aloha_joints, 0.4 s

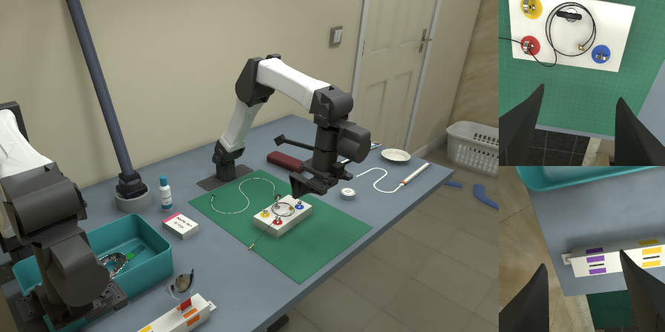R joints 2 26 74 81 92 1, 399 -295 116, -2 -3 -100, -1 100 -3, 75. L joints 1 28 72 83 89 1, 398 293 109, -6 -2 -100, 0 100 -2, 75. Camera 904 -356 617, -65 59 -48, 67 74 0
[0.011, 0.492, 1.262, 1.445, 1.555, 0.009, 1.00, 0.028, 0.452, 1.286, 1.421, 1.603, 0.016, 1.00]

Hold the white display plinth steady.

[0.011, 0.492, 1.262, 1.445, 1.555, 0.025, 0.91, 0.031, 0.450, 1.286, 1.421, 1.601, 0.016, 0.83]
